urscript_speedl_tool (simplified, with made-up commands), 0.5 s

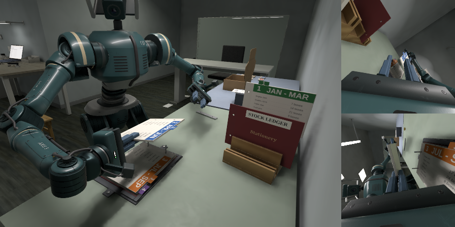R -100 279 475, 46 10 88, 14 97 -18, 5. L 120 256 733, -15 2 -99, -74 -67 10, 33. Base. Camera 410, 1 39 92, 100 -1 0

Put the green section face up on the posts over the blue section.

right: speedl(in_tool([-0.051, 0.087, -0.090, -0.03, 0.16, 0.38]), a=5)
right: rq_move(255)
left: speedl(in_tool([0.091, -0.092, 0.026, 0.75, 0.41, 0.62]), a=5)
left: rq_move(177)
set_base([0.000, 0.000, 0.000])
